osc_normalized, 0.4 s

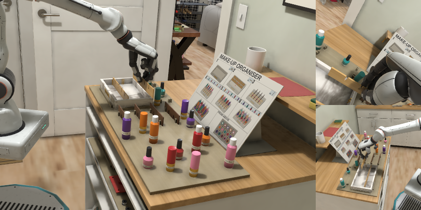R 578 225 149, 6 1 -100, 91 41 6, 0, tips 21 56 176, 33 76 178, 9 77 178, -14 60 80, -31 60 72. Camera 702 -1221 668, -3 92 -40, 99 7 8

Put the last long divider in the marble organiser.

[-0.261, 0.488, -0.037, 0.006, -0.004, -0.005, 1.00, 0.000, 0.000, 0.000, 0.000, 0.000, 0.000, 0.000, 0.000, 0.000, 0.000, 0.000, 0.000, 0.000, 0.000, 0.000]
